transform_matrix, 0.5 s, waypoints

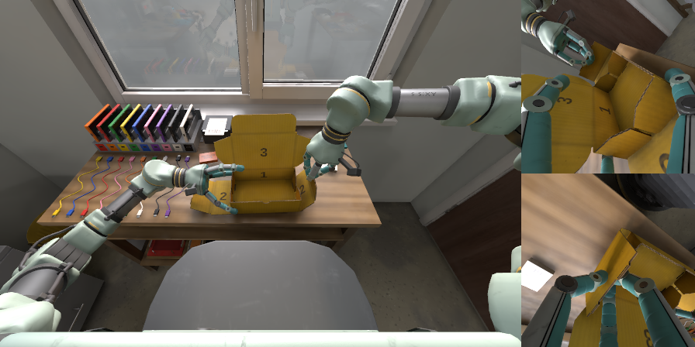R 465 -151 111, 5 12 -99, -3 99 12, 0, tips 0 -8 145, 5 5 146, -5 5 146. L 463 74 76, 0 -99 -14, -87 7 -49, 142, tips 0 86 144, 57 -33 151, -72 -43 145. Base. Head 0 49. Camera 104 1 536, 65 0 -76, 0 -100 0
right matrix: -0.998 -0.031 0.051 0.465 -0.025 0.992 0.124 -0.151 -0.055 0.123 -0.991 0.111; gripper: 0.000; thumb: 0.000 -0.008 0.145; index: 0.005 0.005 0.146; middle: -0.005 0.005 0.146
left matrix: -0.500 -0.866 -0.001 0.463 -0.120 0.071 -0.990 0.074 0.858 -0.495 -0.139 0.076; gripper: 0.142; thumb: 0.000 0.086 0.144; index: 0.057 -0.033 0.151; middle: -0.072 -0.043 0.145
base: 0.000 0.000 0.000
head: 0.000 0.854

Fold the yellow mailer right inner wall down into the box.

right matrix: -0.999 -0.029 0.044 0.465 -0.014 0.949 0.314 -0.175 -0.051 0.313 -0.948 0.131; gripper: 0.011; thumb: 0.000 -0.013 0.147; index: 0.011 0.007 0.146; middle: -0.012 0.006 0.147
left matrix: -0.500 -0.866 -0.003 0.463 -0.116 0.071 -0.991 0.073 0.858 -0.495 -0.136 0.076; gripper: 0.127; thumb: 0.002 0.075 0.149; index: 0.057 -0.032 0.151; middle: -0.062 -0.029 0.150
